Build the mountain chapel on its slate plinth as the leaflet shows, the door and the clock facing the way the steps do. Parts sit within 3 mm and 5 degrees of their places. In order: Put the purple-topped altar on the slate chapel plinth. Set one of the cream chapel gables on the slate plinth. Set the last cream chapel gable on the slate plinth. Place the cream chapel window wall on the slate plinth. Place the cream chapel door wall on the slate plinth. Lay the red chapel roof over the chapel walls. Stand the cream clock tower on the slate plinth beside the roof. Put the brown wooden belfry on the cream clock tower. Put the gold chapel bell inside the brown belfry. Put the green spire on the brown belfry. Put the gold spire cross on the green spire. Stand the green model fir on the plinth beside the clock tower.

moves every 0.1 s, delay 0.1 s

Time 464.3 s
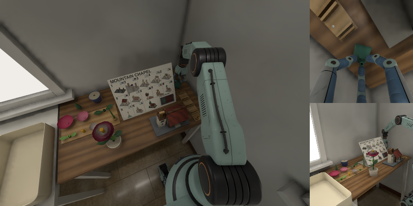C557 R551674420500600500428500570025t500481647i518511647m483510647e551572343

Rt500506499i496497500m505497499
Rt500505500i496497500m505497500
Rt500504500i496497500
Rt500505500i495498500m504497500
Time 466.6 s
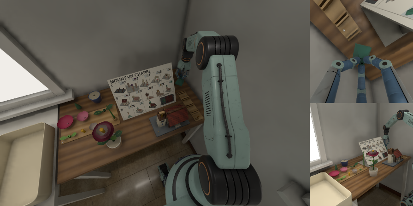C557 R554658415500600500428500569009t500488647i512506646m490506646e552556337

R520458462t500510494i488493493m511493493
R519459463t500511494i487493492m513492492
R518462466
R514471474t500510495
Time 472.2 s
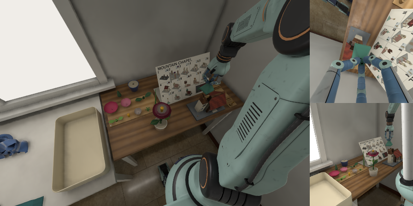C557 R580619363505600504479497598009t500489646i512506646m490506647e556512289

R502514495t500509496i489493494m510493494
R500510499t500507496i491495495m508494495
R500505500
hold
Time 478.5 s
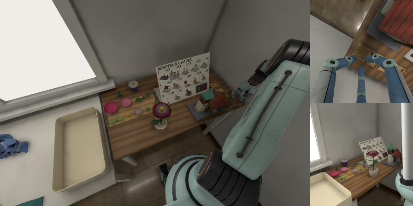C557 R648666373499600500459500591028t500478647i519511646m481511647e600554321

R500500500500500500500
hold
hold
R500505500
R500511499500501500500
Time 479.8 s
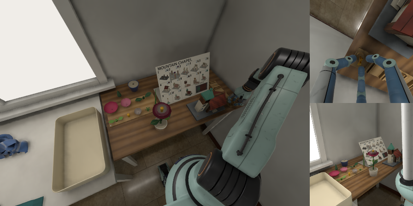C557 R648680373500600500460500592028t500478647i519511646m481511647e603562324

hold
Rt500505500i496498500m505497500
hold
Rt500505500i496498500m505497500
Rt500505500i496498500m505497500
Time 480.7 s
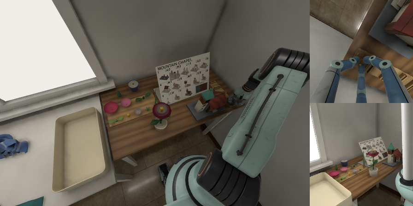C557 R648680373500600500460500592009t500488647i512507647m490506647e603562324

Rt500500499i496497500m501499500
Rt500499499i495497499
Ri495496499
Rt500502499i499498499m502498499
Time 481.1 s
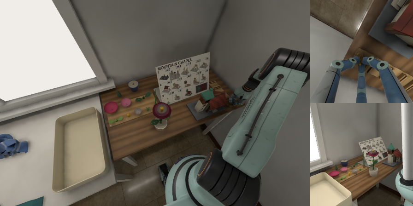C557 R648680373500600500460500592006t500487647i508505647m491505647e603562324

Rt500506498i497497498m506496497
Rt500509496i493496495m510494494
Rt500510495i490494494m511493493
Ri491494494
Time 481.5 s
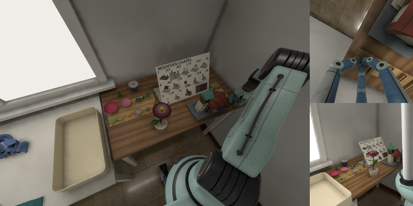C557 R648680373500600500460500592002t500488646i506504646m494504646e603562324

R500499500t500509496i490493494m510493494
R500496500
R500490500
R500484500
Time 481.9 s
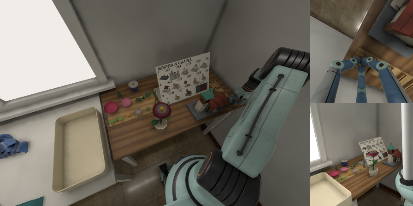C557 R648679373500600500460500592002t500489646i506504646m494504646e603561324

R500482500
R500485500
R500490500
hold
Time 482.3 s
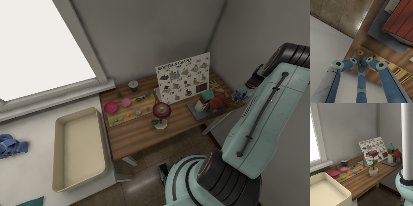C557 R648672373500600500460500592002t500489647i506504646m494504646e601557322

hold
R500500500
hold
R497496500
R491489499
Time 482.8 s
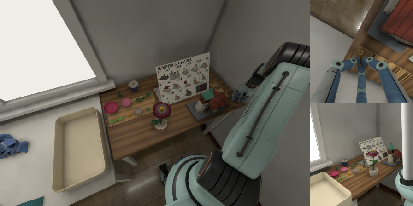C557 R648671373500600500460500592002t500489647i506504646m494504646e601556322

R481478497
R471466495
R463457494
R458454493499501500500
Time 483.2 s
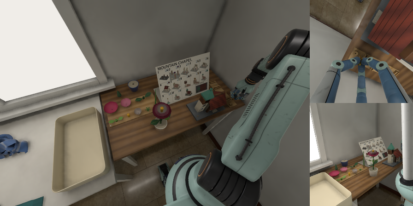C557 R638660371500600500460500592002t500489647i506504646m494504646e595547319

R456453492499501500500
R455454492
R455456493499501500500
R453457493
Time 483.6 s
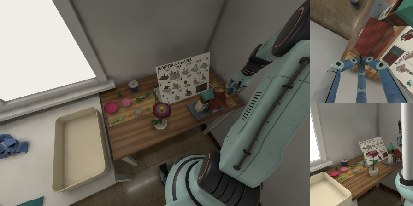C557 R619640368501600500461500592002t500489647i506504646m494504646e580529310

R452457492
R451458492499500500500
R452462492
R454468493499501501500
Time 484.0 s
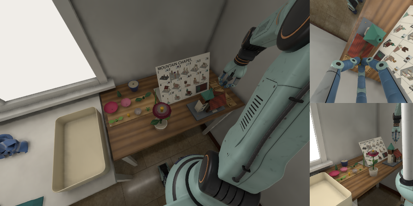C557 R598622364502600500462501592002t500489647i506504646m494504646e565517298

R463480494
R475494496
R487504498
R495508500
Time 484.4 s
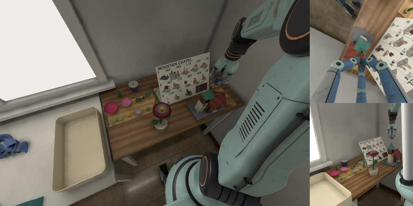C557 R584615361502600499463502593002t500489647i506504646m494504646e558512289

R499507500
hold
hold
R501500500
hold
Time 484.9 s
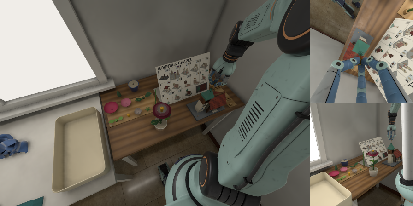C557 R583617361501600499463502593002t500489647i506504646m494504646e558513290

hold
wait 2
R500501500499499500500
hold
R500503501
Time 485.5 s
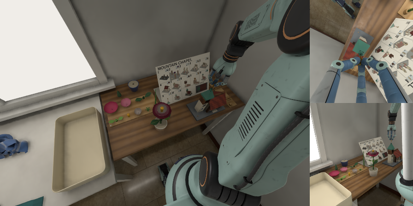C557 R584617361501600498462502592002t500489647i506504646m494504646e558513290

R500504500
R500506500
R500507500
hold
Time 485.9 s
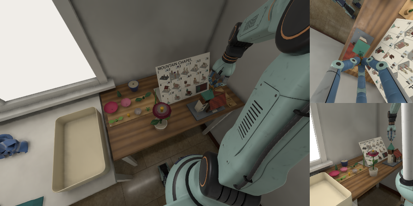C557 R584619361501600498462502592002t500489647i506504646m494504646e558513291

hold
hold
R500502500
R500504500
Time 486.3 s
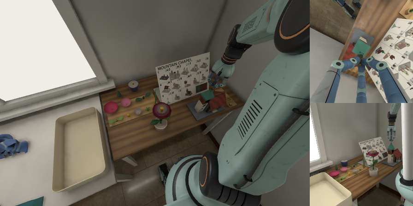C557 R584620362501600498462502592002t500489647i506504646m494504646e558514292

R500505500
R500504500
R500503500
hold
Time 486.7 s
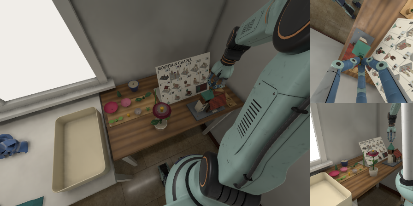C557 R584622361501600498462502592002t500489647i506504646m494504646e558514293

hold
Rt500505498i495497497m505497497
Rt500500499i499500500m501500500
Rt500498500i502501500m498501500
Rt500496500i504502500m496502500
Rt500493500i507504500m493504500
Ri507503500m493503500
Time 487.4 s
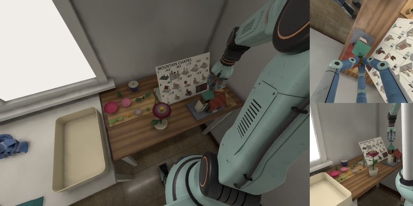C557 R584622361501600498462502592008t500485647i508506646m491506646e559514293

Rt500498500
Rt500501500
R500498500
R500494500
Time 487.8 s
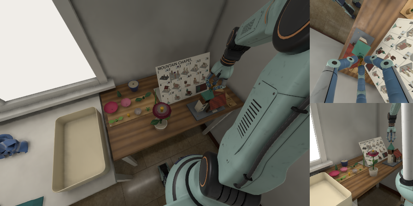C557 R584622361501600498462502592019t500482647i514508646m485508647e559514293

R499486500
R498477501i501500500
R490476503500499501500t500490500i510506500m491505500
R477483505
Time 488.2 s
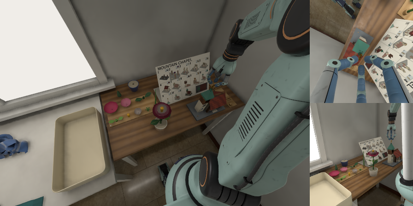C557 R583615362501600498462502592019t500482647i515509646m485509647e558513290

R462495508500499502500
R450508511500498503500t500497500
R444515512500497504500m498501500
R441516512500497505500
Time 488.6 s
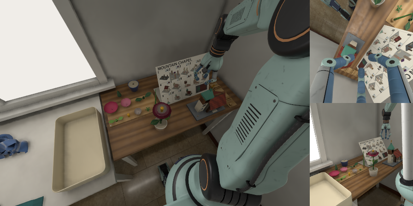C557 R565615366498600498459501591039t500472647i524514646m477513647e554512290

R440514512500497506500
R440514513500497506500
R439514514500497506500
R439514513501497506500
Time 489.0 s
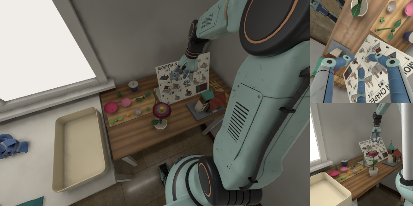C557 R538621371491600498455498589040t500472647i524514646m476514647e548515296

R440514513501497507500
R439514513501496507500
R440515513501496507500
R440517513501497507500
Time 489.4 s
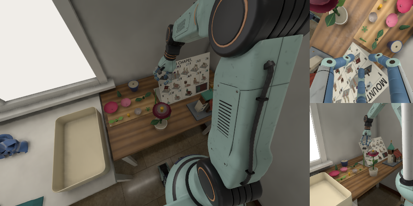C557 R511627376483599497450494587040t500472647i524514646m476514647e541521304

R441519513501497506500
R442520513500496506500
R442523513500496506500
R443525513501497506500
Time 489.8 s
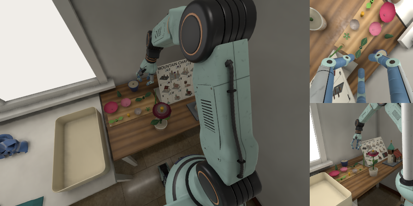C557 R485635382476597496446490584040t500472647i524514646m476514647e531530313

R445528512501498506500
R446530512501498506500
R446534512501498506500
R449536512501498505500
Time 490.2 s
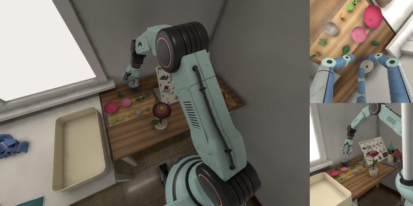C557 R461647386469595495444486582040t500472647i524514646m476514647e519544321

R451538511501498504500
R455539511501498504500
R464534509
R475525506501499502500
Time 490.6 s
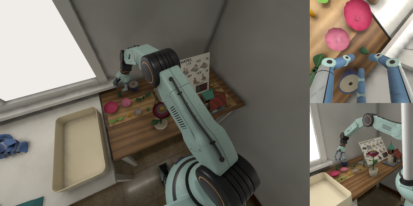C557 R441663390465593494442483580040t500472647i524514646m476514647e507565328

R486514504
R495506502
hold
hold
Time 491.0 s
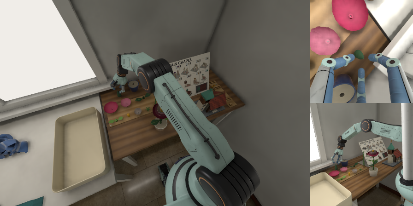C557 R435668392464593494442482579040t500472647i524514646m476514647e503576329

hold
hold
R499505501
R498511501
R496518501
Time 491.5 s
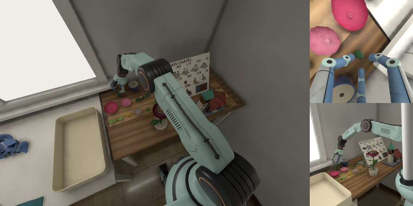C557 R435669392463593495442482579040t500472647i524514646m476514647e503576330

R495521501
R495522500
R496519499
R497513499
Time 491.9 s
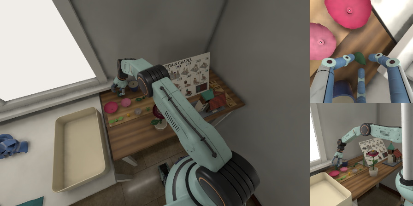C557 R433678392463593494442482579040t500472647i524514646m476514647e501584330

R498507500
R499504500
R500501500
hold
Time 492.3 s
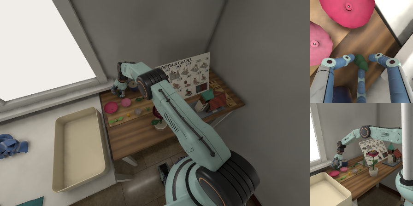C557 R432682392463593495442482579040t500472647i524514646m476514647e501588331

Rt500505500i496498500m504498500
hold
Rt500505500i496498500m504498500
Rt500505500i496497500m504498500
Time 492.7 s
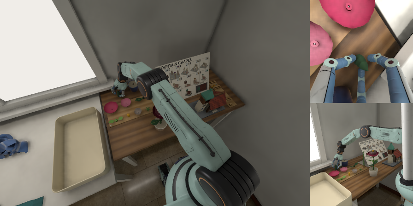C557 R432682392463593495442482579033t500477647i521513646m479512647e501588331

Rt500505500i496497500m504498500
Rt500505500i496497500m504498500
Rt500505500i496498500m504497500
Rt500501500i499500500m502499500
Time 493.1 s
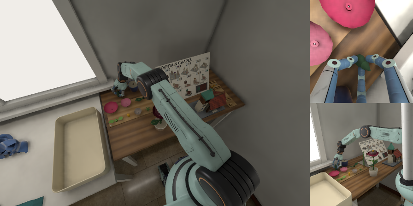C557 R432682392463593495442482579024t500482647i518510647m482510647e501588331

Rt500503498i496498498m504497498
Rt500506496i492495495m509495495
Rt500509496i489493494m511494494
R500497500
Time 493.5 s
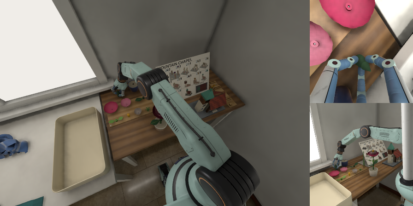C557 R432682392463593495442482579021t500483646i517509646m483509646e501588331

R500492500t500508497
R500485500
R500480500
R500481500
